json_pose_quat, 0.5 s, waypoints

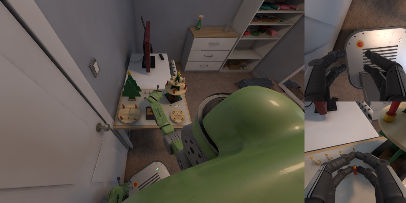R 608 -415 858, 57 -56 -60, -71 -71 0, 0, tips 18 -6 146, 18 7 146, -18 11 146, -18 -13 146. L 155 173 480, 5 -8 -100, -11 -99 8, 39, tips 18 28 147, 18 -28 147, -18 -28 147, -18 28 147. Base. Head -31 53. Camera 95 -39 1573, 51 -31 -80, -52 -86 0
{"right": {"position": [0.608, -0.415, 0.858], "rotation": [0.171, 0.828, -0.341, 0.412], "gripper": 0.000, "thumb": [0.018, -0.006, 0.146], "index": [0.018, 0.007, 0.146], "middle": [-0.018, 0.011, 0.146], "ring": [-0.018, -0.013, 0.146]}, "left": {"position": [0.155, 0.173, 0.480], "rotation": [0.039, 0.997, -0.055, 0.025], "gripper": 0.039, "thumb": [0.018, 0.028, 0.147], "index": [0.018, -0.028, 0.147], "middle": [-0.018, -0.028, 0.147], "ring": [-0.018, 0.028, 0.147]}, "base": [0.000, 0.000, 0.000], "head": [-0.544, 0.926]}

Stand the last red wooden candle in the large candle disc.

{"right": {"position": [0.577, -0.309, 0.872], "rotation": [0.127, 0.858, -0.250, 0.431], "thumb": [0.018, -0.004, 0.145], "index": [0.018, 0.004, 0.144], "middle": [-0.018, 0.005, 0.144], "ring": [-0.018, -0.007, 0.144]}, "left": {"rotation": [0.039, 0.997, -0.055, 0.022], "gripper": 0.040}, "head": [-0.542, 0.926]}
